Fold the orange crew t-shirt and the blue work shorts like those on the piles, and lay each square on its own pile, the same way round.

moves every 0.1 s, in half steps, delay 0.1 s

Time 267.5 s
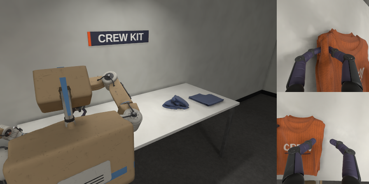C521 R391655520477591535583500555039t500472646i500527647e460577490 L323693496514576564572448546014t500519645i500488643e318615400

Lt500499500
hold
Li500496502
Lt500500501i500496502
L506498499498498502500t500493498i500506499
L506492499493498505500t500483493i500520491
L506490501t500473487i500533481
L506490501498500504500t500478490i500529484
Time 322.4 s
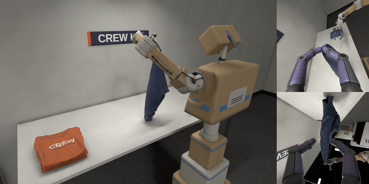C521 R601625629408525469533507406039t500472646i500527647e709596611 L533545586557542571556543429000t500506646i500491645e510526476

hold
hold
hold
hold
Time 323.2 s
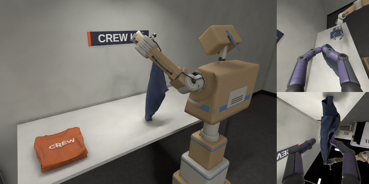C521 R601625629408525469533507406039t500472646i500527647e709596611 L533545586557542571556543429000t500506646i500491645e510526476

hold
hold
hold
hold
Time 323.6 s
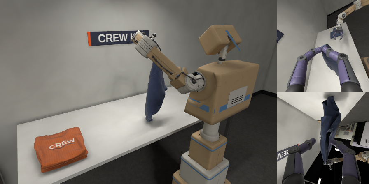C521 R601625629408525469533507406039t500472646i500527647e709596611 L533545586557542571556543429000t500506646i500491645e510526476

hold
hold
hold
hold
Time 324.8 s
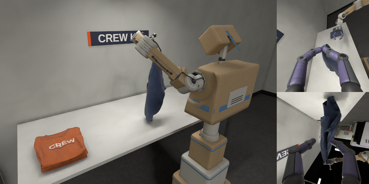C521 R601625629408525469533507406039t500472646i500527647e709596611 L533545586557542571556543429000t500506646i500491645e510526476

hold
hold
hold
hold
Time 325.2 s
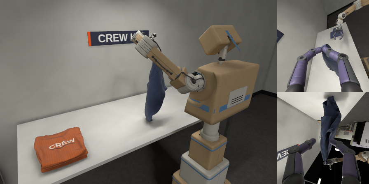C521 R601625629408525469533507406039t500472646i500527647e709596611 L533545586557542571556543429000t500506646i500491645e510526476

hold
hold
hold
hold
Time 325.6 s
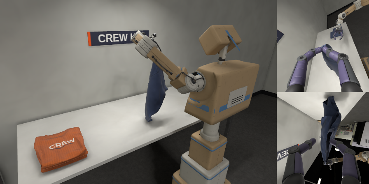C521 R601625629408525469533507406039t500472646i500527647e709596611 L533545586557542571556543429000t500506646i500491645e510526476

hold
hold
hold
hold
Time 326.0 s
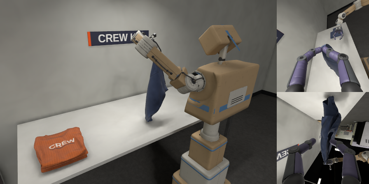C521 R601625629408525469533507406039t500472646i500527647e709596611 L533545586557542571556543429000t500506646i500491645e510526476

hold
hold
hold
hold
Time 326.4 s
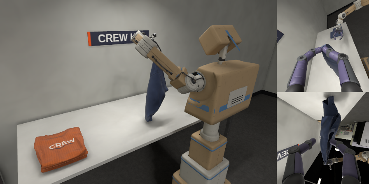C521 R601625629408525469533507406039t500472646i500527647e709596611 L533545586557542571556543429000t500506646i500491645e510526476

hold
hold
hold
hold
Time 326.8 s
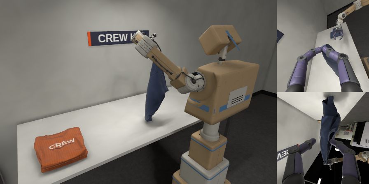C521 R601625629408525469533507406039t500472646i500527647e709596611 L533545586557542571556543429000t500506646i500491645e510526476

hold
hold
hold
hold
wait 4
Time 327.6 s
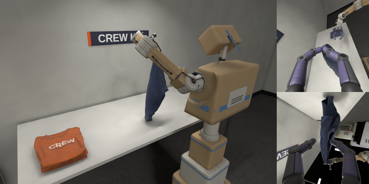C521 R601625629408525469533507406039t500472646i500527647e709596611 L533545586557542571556543429000t500506646i500491645e510526476

hold
hold
hold
hold
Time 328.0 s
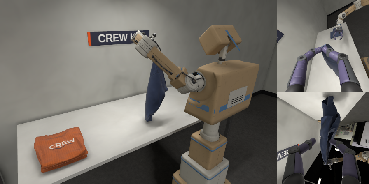C521 R601625629408525469533507406039t500472646i500527647e709596611 L533545586557542571556543429000t500506646i500491645e510526476

hold
hold
hold
hold
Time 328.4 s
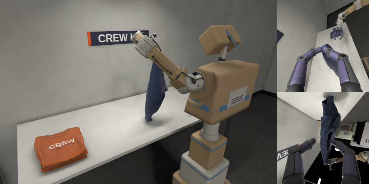C521 R601625629408525469533507406039t500472646i500527647e709596611 L533545586557542571556543429000t500506646i500491645e510526476

hold
hold
hold
hold
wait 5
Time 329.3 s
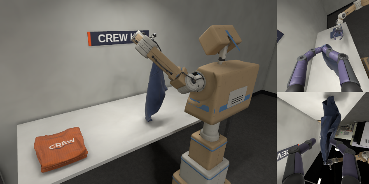C521 R601625629408525469533507406039t500472646i500527647e709596611 L533545586557542571556543429000t500506646i500491645e510526476

hold
hold
hold
hold
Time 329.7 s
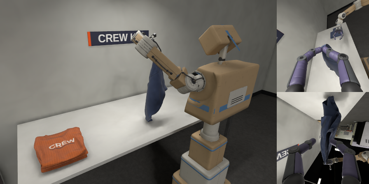C521 R601625629408525469533507406039t500472646i500527647e709596611 L533545586557542571556543429000t500506646i500491645e510526476

hold
hold
hold
R489494491498498498500t500493500i500506500
R478490483498496498500t500483500i500517500
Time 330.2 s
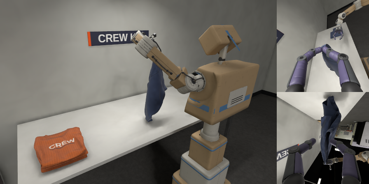C521 R601625629408525469533507406039t500472646i500527647e709596611 L533545586557542571556543429000t500506646i500491645e510526476

R465486474498494498500
R455484469498494498500
R452484466496492496500
R452484466496492496500
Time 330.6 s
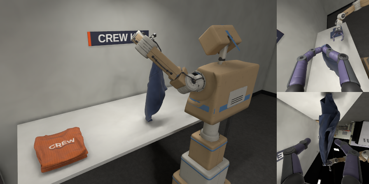C521 R595623625410526466537505407070t500456646i500543647e704597612 L533545586557542571556543429000t500506646i500491645e510526476

R452482466498492498500
R452482466498494498500
R455482469496494498500
R461484473496494498500
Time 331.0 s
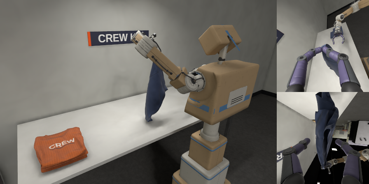C521 R585621618412527460542502409072t500455646i500544647e695597615 L533545586557542571556543429000t500506646i500491645e510526476

R471488476498494498500
R478490483
R491494491
R499496494
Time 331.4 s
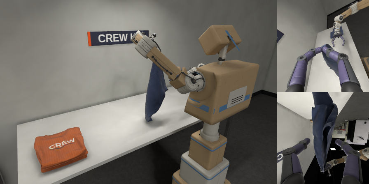C521 R578619614414528456545500411072t500455646i500544647e689596616 L533545586557542571556543429000t500506646i500491645e510526476

hold
hold
hold
hold
hold
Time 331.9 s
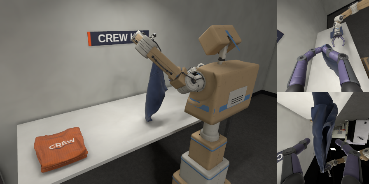C521 R577618614414528457545500411072t500455646i500544647e689597616 L533545586557542571556543429000t500506646i500491645e510526476

hold
hold
hold
hold
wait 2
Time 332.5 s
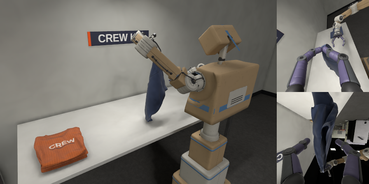C521 R577618614414528457545500411072t500455646i500544647e689597616 L533545586557542571556543429000t500506646i500491645e510526476

hold
R491500493500498500500t500505500i500495500
R477504489
R464510482500496500500
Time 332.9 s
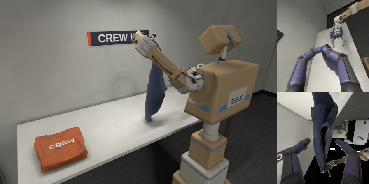C521 R576619613415528456546500411068t500458646i500542647e688597616 L533545586557542571556543429000t500506646i500491645e510526476

R456512479t500503499i500496499
R453514474500496500500t500510499i500485498
R453514474t500504499i500494499
R453512474500498500500t500499500i500501500
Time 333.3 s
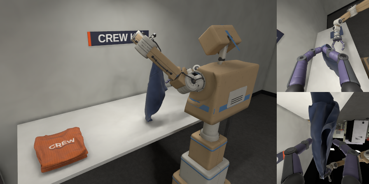C521 R567622609416527453549500413051t500465646i500533646e679598616 L533545586557542571556543429000t500506646i500491645e510526476

R455512473
R459512473
R465510476
R472508481
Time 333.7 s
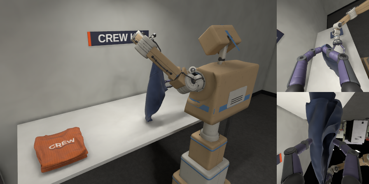C521 R558625604416528453549499413058t500462646i500537646e670600614 L533545586557542571556543429000t500506646i500491645e510526476

R482506486502500500500
R493500491
hold
R502496498
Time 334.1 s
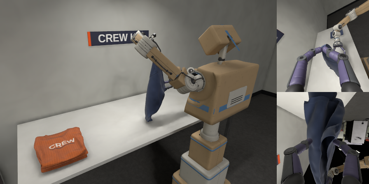C521 R554626602417528453549500413058t500462646i500537646e666600613 L533545586557542571556543429000t500506646i500491645e510526476

hold
hold
hold
hold
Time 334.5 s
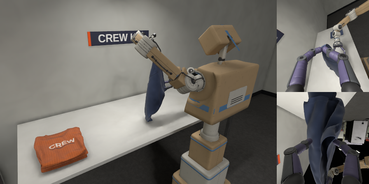C521 R554626602416528453549500413058t500462646i500537646e666600613 L533545586557542571556543429000t500506646i500491645e510526476

hold
R504496498
hold
R504496498
hold
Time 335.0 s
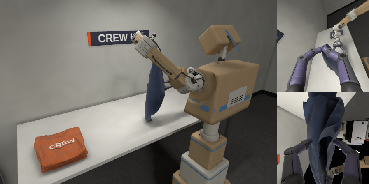C521 R554626602416528453549500413058t500462646i500537646e666600613 L533545586557542571556543429000t500506646i500491645e510526476

hold
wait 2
R505500495t500505500i500495500
R505500491
R505502489
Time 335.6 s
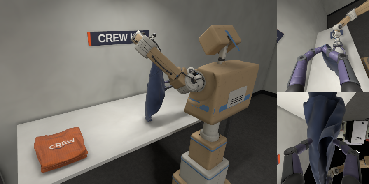C521 R554626602416528453549500413057t500463646i500536646e666601613 L533545586557542571556543429000t500506646i500491645e510526476

R505502489t500505500i500496500
R505502489i500496500
R505500491t500504500i500496500
R505500493t500504500i500496500
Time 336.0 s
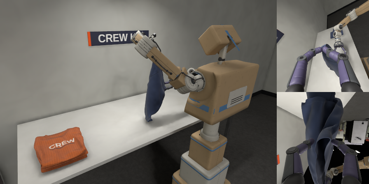C521 R554627600416528453549500413045t500469646i500531646e667602613 L533545586557542571556543429000t500506646i500491645e510526476

Rt500504500i500496500
Rt500504500i500496500
R502496498t500504500i500496500
Rt500504500i500496500
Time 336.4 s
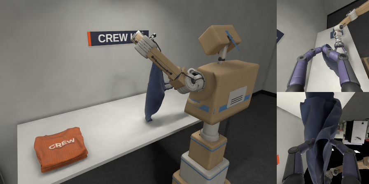C521 R555628599416528453549500413036t500474646i500526646e668602613 L533545586557542571556543429000t500506646i500491645e510526476

Rt500504500i500496500
Rt500504500i500496500
Rt500504500i500496500
Rt500504500i500496500
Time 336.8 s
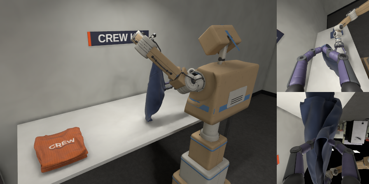C521 R555627599416528453549500413027t500479646i500522646e667602613 L533545586557542571556543429000t500506646i500491645e510526476

Rt500504500i500500501
Rt500504500i500502500
Rt500504500
Rt500504500
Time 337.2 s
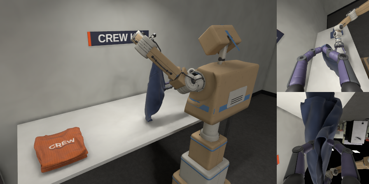C521 R555627599416528453549500413020t500483646i500520647e667602613 L533545586557542571556543429000t500506646i500491645e510526476

Rt500504500
Rt500504500
Rt500504500
Rt500504500
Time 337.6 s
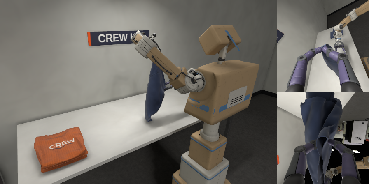C521 R555627599416528453549500413017t500488646i500522646e667602613 L533545586557542571556543429000t500506646i500491645e510526476

Rt500504500
Rt500504500
Rt500504500
Rt500504500
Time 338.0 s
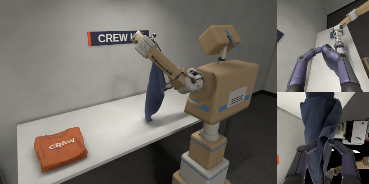C521 R555627599416528453549500413012t500493646i500522646e667602613 L533545586557542571556543429000t500506646i500491645e510526476

Rt500504500
Rt500500499i500499500
Rt500510494i500482494
Rt500519488i500468485
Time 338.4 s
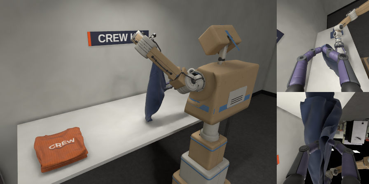C521 R555627599416528453549500413008t500497646i500522646e667602613 L533545586557542571556543429000t500506646i500491645e510526476

Rt500524484i500462479
hold
hold
hold
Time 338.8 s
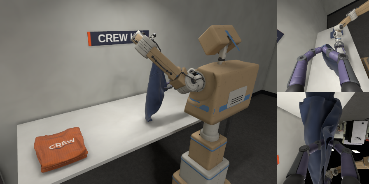C521 R555627599416528453549500413000t500500643i500517645e667602613 L533545586557542571556543429000t500506646i500491645e510526476

hold
hold
hold
hold
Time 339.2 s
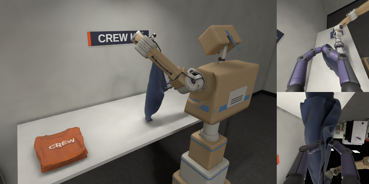C521 R555627599416528453549500413000t500500643i500517645e667602613 L533545586557542571556543429000t500506646i500491645e510526476

hold
hold
hold
hold
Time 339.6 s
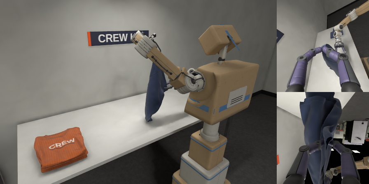C521 R555627599416528453549500413000t500500643i500517645e667602613 L533545586557542571556543429000t500506646i500491645e510526476

hold
hold
hold
hold
hold
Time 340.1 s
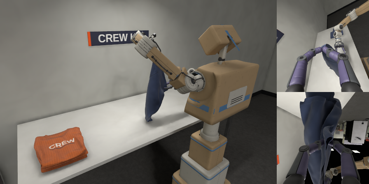C521 R555627599416528453549500413000t500500643i500517645e667602613 L533545586557542571556543429000t500506646i500491645e510526476

hold
hold
hold
hold
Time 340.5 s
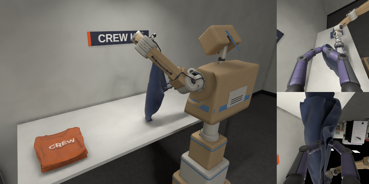C521 R555627599416528453549500413000t500500643i500517645e667602613 L533545586557542571556543429000t500506646i500491645e510526476

hold
hold
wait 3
R504496498
R510492503502502498500 L502498498498494496500
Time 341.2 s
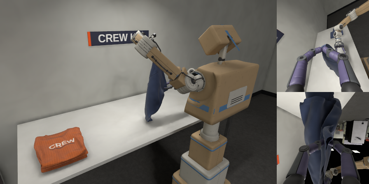C521 R555627599416528453549500413000t500500643i500517645e667602613 L533545586557542571556543429000t500506646i500491645e510526476

R515488510505502495500 L500498498495488489500
R522480515509504493500 L498496496492482485500
R526474519511506491500 L498496496490476481500
R530472522511506489500 L498496496490474479500
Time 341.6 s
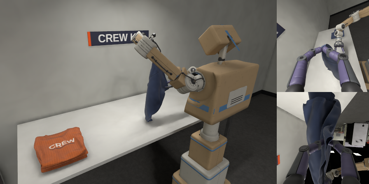C521 R557625602416533456547502412000t500500643i500517645e670600614 L532545586553541574566535433000t500506646i500491645e510526475

R528472521511504489500 L498498498490474479500e491510489
R526472521511504489500 L496498500490474481500
R523472523513506489500 L494500499490474481500e491510493
R523472523513506489500 L494498499490472479500
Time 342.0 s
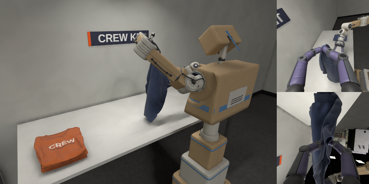C521 R563621607418543462544506410000t500500643i500517645e674594617 L531546586545539580581520445000t500506646i500491645e509527471

R524472521511506489500 L494498497488472479500e492510497
R524472521511506489500 L496498500488474480500
R522470521513506489500 L496498500490474481500
R520470522514504487500 L496498502490474479500
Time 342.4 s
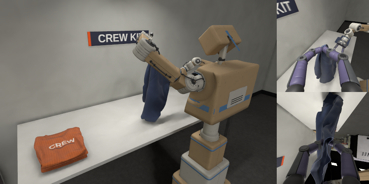C521 R567616612420552470540511409000t500500643i500517645e677587619 L529546586535540585592503461000t500506646i500491645e507529469

R520470520512504487500 L494498501490474479500e497504508
R518468520511506489500 L494498501488474479500
R516468518513506489500 L494498501490474479500
R516468518515506490500 L494498501494474479500
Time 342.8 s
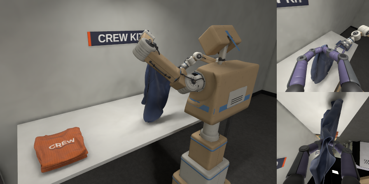C521 R570610617423560478538515409000t500500643i500517645e677580620 L527546587525542587597486479000t500506646i500491645e507529469

R516470520517508492500 L494500501497474477500
R516470520517508492500 L492500503499474478500
R514468522517508492500 L489502505499474476500
R512466521517508492500 L489500505499474476500
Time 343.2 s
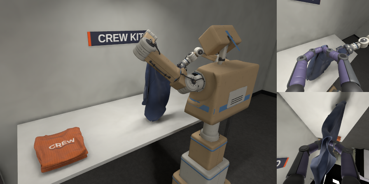C521 R573605622426567489535524409000t500500643i500517645e677573620 L524547588516540590595470497000t500506646i500491645e508528469

R512468521517508492500 L487502505499474478500
R512466521519508492500 L489502507501474478500
R512466521519508492500 L489502507501474478500
R510466521519508492500e489458493 L489500507499474476500
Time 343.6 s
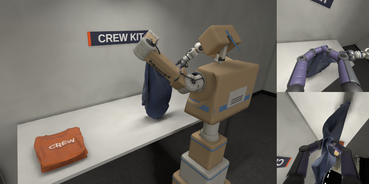C521 R575598627429571502531533411000t500500643i500516645e676566619 L521548590506539592588455514000t500506646i500491645e508528470

R508466521517508492500e491454491 L487500509499472476500
R508464521517508492500e489450489 L487502509499472478500
R508464521517508492500e489452487 L489502509499474478500
R506464521519508492500 L491502509499474476500
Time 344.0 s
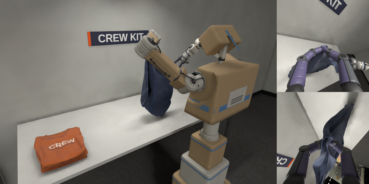C521 R577592632434574514528542414000t500500644i500516645e674557618 L518549592495540591575441530000t500506646i500491645e509526473

R504464519519508492500 L491502509501474476500
R502462516519508494500e484460484 L493502511501474478500
R502464514519508494500e488458482 L491502511503474478500
R502462514523506495500e488458480 L493502509505472478500
